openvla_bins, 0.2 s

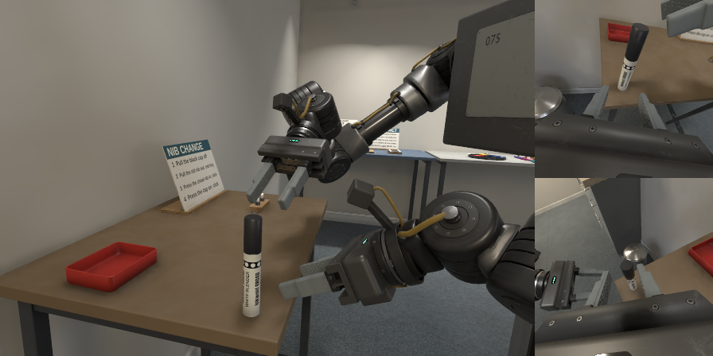R 3 28 496, -45 68 -58, -85 -13 51, 46. L 45 138 447, -76 37 53, 52 -15 84, 52. Base. Camera 300, 3 -98 -19

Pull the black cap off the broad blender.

122 138 125 128 128 128 106 116 133 136 128 128 128 120 128 128 128
